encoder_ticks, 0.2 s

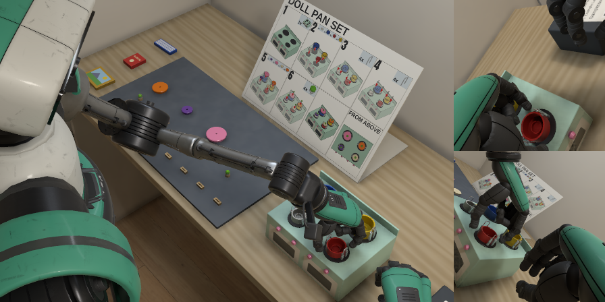R joints 23 22 -1 83 84 -74 -70, 538 -172 136, 21 46 -86, 36 79 50, 12, tips 15 33 124, 21 60 125, 4 61 125, -12 61 122, -28 63 109. L joints 42 12 -55 91 12 -76 44, 522 -38 103, 0 -1 -100, -98 20 0, 32, tips 15 -14 125, 15 -80 126, 6 -44 74, -10 -40 66, -22 -39 60. Torso joints 291. Base. Camera 99 -584 1029, 24 66 -71, 94 -34 0
2311,2298,2032,2989,3000,1206,1252,12,15,33,124,21,60,125,4,61,125,-12,61,122,-28,63,109,2529,2180,1426,3081,2187,1182,2551,32,15,-14,125,15,-80,126,6,-44,74,-10,-40,66,-22,-39,60,291,0,0,2048

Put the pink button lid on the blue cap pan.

2311,2298,2032,2989,3000,1206,1252,12,15,33,124,21,60,125,4,61,125,-13,61,122,-28,63,109,2524,2183,1425,3079,2184,1190,2552,32,14,-14,125,15,-79,126,6,-43,74,-10,-40,66,-22,-39,60,291,0,0,2048
